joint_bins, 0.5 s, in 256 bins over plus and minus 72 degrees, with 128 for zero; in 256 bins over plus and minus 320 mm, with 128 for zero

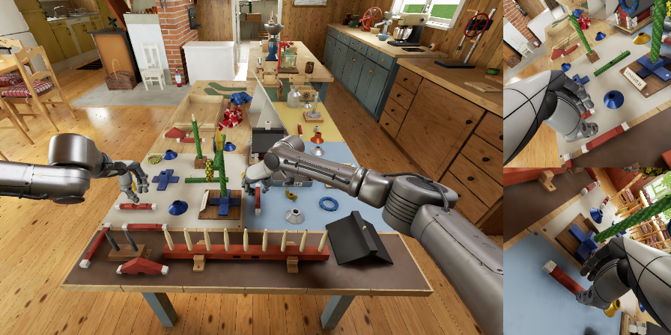R joints 66 29 -65 73 81 -52 -43, 754 -23 58, 25 -9 -96, 2 100 -9, 27, tips 15 29 135, 25 72 135, 6 72 135, -11 43 72. L joints 92 81 -118 117 50 -32 81, 635 342 162, -7 -11 -99, -100 3 7, 26, tips 15 -30 134, 25 -73 135, 6 -72 135, -11 -44 72. Torso joints 715. Base. Head 0 38. Camera 143 2 647, 79 0 -62, 0 -100 0

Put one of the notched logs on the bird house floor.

128 128 128 129 128 128 128 65 128 128 128 128 128 128 128 128 128 128 128 128 106 120 131 120 98 124 145 65 128 128 128 128 128 128 128 128 128 128 128 128 127 128 128 128 128 128
